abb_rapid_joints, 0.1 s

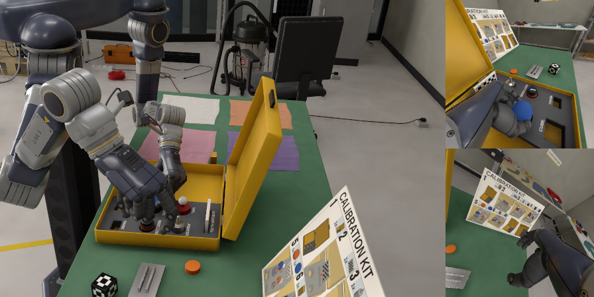R joints 65 65 -31 87 54 -103 -9, 480 -470 293, 0 0 -100, 100 0 0, 62, tips 15 8 125, 23 85 125, 6 85 125, -10 40 66, -22 39 60. L joints 71 -3 -116 108 15 -63 27, 303 -151 63, -26 -52 -81, -89 46 -1, 26, tips 17 -17 124, 17 -73 125, 6 -45 63, -10 -43 56, -22 -42 51. Torso joints 584. Base. Camera 801 -965 771, -31 81 -50, 92 39 6
T_ROB_R: MoveAbsJ [65.0,65.3,-30.6,87.1,53.6,-103.0,-9.1], vmax, fine, tool0;
T_ROB_R: g_MoveTo 61.9;
T_ROB_R: Set_thumb [15.2,8.3,124.6];
T_ROB_R: Set_index [23.5,85.2,125.4];
T_ROB_R: Set_middle [6.3,85.1,125.0];
T_ROB_R: Set_ring [-9.5,39.8,66.4];
T_ROB_R: Set_little [-21.7,38.7,59.7];
T_ROB_L: MoveAbsJ [71.2,-2.9,-115.7,108.1,15.4,-62.7,26.7], vmax, fine, tool0;
T_ROB_L: g_MoveTo 26.3;
T_ROB_L: Set_thumb [17.1,-17.4,124.3];
T_ROB_L: Set_index [17.3,-72.7,125.2];
T_ROB_L: Set_middle [6.5,-44.7,62.8];
T_ROB_L: Set_ring [-9.9,-43.2,56.1];
T_ROB_L: Set_little [-21.7,-41.6,51.0];
Set_torso [584.1];
Set_base [0.0,0.0,0.0];

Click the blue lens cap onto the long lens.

T_ROB_R: MoveAbsJ [64.9,65.4,-30.6,86.9,53.6,-103.0,-9.1], vmax, fine, tool0;
T_ROB_R: g_MoveTo 62.0;
T_ROB_R: Set_thumb [15.2,8.6,124.6];
T_ROB_R: Set_index [23.4,84.6,125.4];
T_ROB_R: Set_middle [6.2,85.3,125.0];
T_ROB_R: Set_ring [-9.5,39.8,66.5];
T_ROB_R: Set_little [-21.5,38.6,59.6];
T_ROB_L: MoveAbsJ [70.8,-2.4,-115.8,106.8,15.4,-61.6,26.9], vmax, fine, tool0;
T_ROB_L: g_MoveTo 10.8;
T_ROB_L: Set_thumb [17.4,-50.2,115.2];
T_ROB_L: Set_index [19.5,-42.4,115.2];
T_ROB_L: Set_middle [6.5,-44.8,62.7];
T_ROB_L: Set_ring [-10.0,-43.5,56.0];
T_ROB_L: Set_little [-21.2,-41.2,51.4];
Set_base [0.0,-0.1,0.0];
